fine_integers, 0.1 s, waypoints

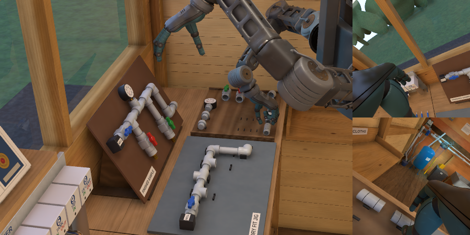R 201 -307 58, 0 0 -100, -95 32 0, 19, tips 15 22 124, 15 70 125, 7 43 74, -10 40 66. L 566 143 554, 0 0 -100, -100 0 0, 96, tips 15 12 123, 21 -106 124, 4 -106 125, -13 -107 122. Base. Camera 686 1536 1107, -6 -88 -47, -99 10 -5
20136,-30701,5780,18324,-25504,78,1926,1535,2248,12361,1540,7040,12474,666,4308,7379,-980,4042,6587,56649,14256,55352,22217,-22200,-3,9600,1506,1197,12309,2111,-10564,12424,399,-10618,12530,-1256,-10691,12154,0,0,0

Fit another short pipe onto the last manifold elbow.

20126,-30701,4753,18311,-25530,13,2005,1490,2197,12378,1512,6950,12450,663,4398,7323,-981,4037,6526,56604,14244,55316,22217,-22198,-2,9600,1504,1195,12310,2112,-10563,12425,399,-10616,12531,-1257,-10692,12153,-14,-33,1
